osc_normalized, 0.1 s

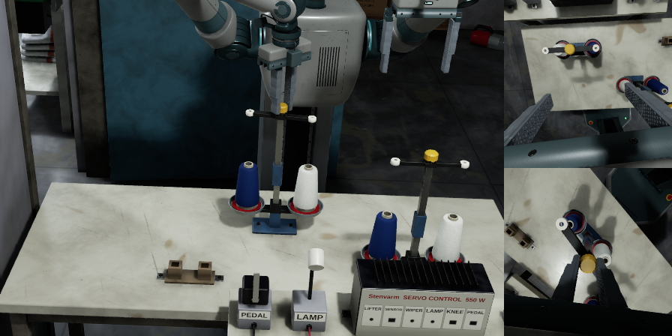R 498 -144 363, 0 1 -100, -53 85 0, 28. L 657 123 538, 0 0 -100, 0 -100 0, 128. Base. Camera 2170 -398 1169, -86 10 -50, 9 100 4

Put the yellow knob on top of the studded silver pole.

[0.000, 0.000, 0.000, -0.004, 0.005, -0.333, 1.00, 0.000, 0.000, 0.000, 0.000, 0.000, 0.000, -1.00, 0.000, 0.000, 0.000]
